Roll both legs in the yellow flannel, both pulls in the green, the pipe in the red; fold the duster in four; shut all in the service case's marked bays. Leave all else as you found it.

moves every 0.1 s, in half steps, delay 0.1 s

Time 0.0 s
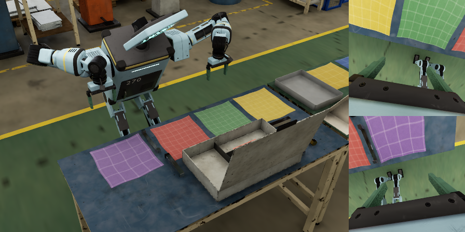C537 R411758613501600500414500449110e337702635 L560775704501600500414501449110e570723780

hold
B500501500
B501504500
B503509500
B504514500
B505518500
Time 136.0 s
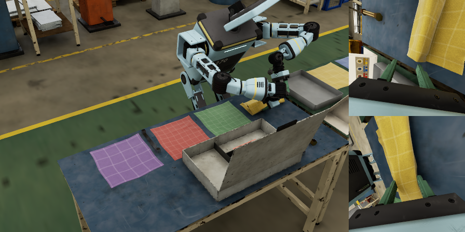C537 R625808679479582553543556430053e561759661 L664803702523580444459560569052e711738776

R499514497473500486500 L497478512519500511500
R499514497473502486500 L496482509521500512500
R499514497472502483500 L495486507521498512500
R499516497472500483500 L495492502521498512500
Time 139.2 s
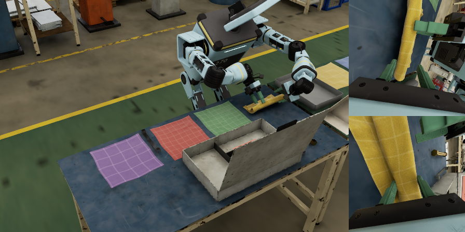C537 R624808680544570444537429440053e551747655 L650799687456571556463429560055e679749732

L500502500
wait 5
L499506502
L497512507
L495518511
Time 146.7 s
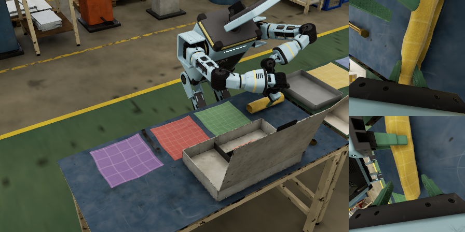C537 R626798676480584550544553428075e561752660 L646809692521583449457555572029e697731751

R506508492520500513500 L502504496479500488500
R505508493519500511500 L501502498481500489500
R505506493516500509500 L501504498484498491500
R502504495512500508500 L503504497486498492500
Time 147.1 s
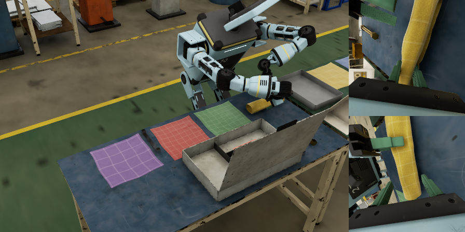C537 R627799675474575561539566436075e567755663 L646809692526574438462567564029e696733750

R502502496508500506500 L503504499
R501502498505500504500
hold
hold
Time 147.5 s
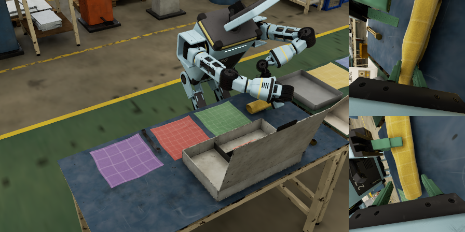C537 R627800674471570565537571439075e572757667 L646809692529570435464571560029e695735748

hold
R499506502
R495512507
R493516510
R492516512
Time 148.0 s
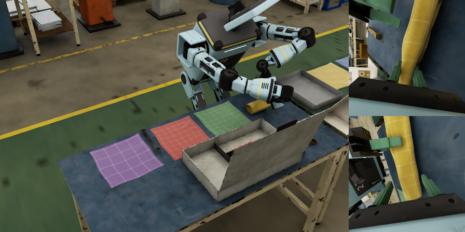C537 R627802675471571565537571439075e570758666 L646809692529570435464571560029e695735748

R492516512
R493514510
R495512511
R495510511
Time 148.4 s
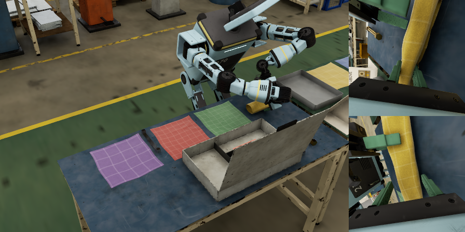C537 R625805677471571565537570439075e568760665 L646809692529570435464571560029e695735748

R494508508
R495508507e492500494
R498508505e495498496
R498504504
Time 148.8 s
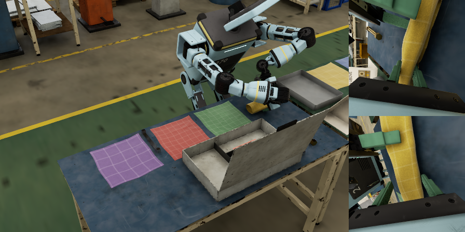C537 R624807680471571565537571439075e566761663 L646809692529570435464571560029e695735748

hold
hold
R500500500500500500495
hold
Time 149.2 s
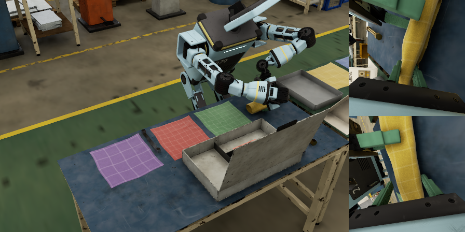C537 R624807680471571565537570439075e565761663 L646809692529570435464571560029e695735748

R501502498
hold
R500502500500500500495
hold
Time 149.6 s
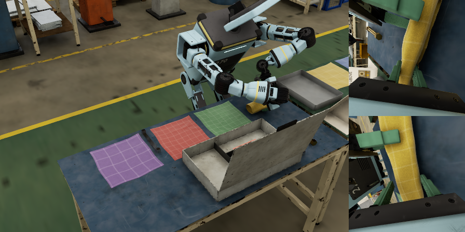C537 R624807680471571565537570439070e565761663 L646809692529570435464571560029e695735748

R500502500500500500494
hold
R500504500502500501494
hold
